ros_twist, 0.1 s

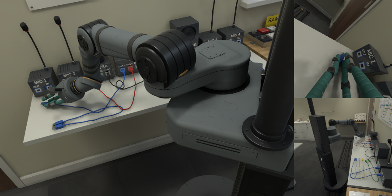R 797 15 784, 88 18 -45, 44 10 89, 19. Base. Camera 0 520 1389, 38 -68 -63, -91 -40 -11

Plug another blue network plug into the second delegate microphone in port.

twist: {linear: {x: -0.027, y: -0.011, z: 0.135}, angular: {x: 0.00, y: 0.00, z: -0.13}}
gripper: {position: 0.008}
cmd_vel: {linear: {x: 0.000, y: 0.000}, angular: {z: 0.00}}
